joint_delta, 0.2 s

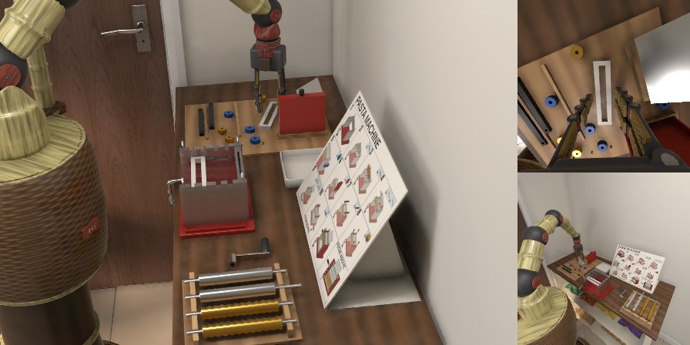R joints -62 49 19 64 0 47 141, 379 646 45, 0 0 -100, 98 18 0, 46. Torso joints 275. Base. Camera 1177 -1131 1026, -37 77 -52, 91 40 -5

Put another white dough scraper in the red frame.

R500506503498500490501500 B500500500
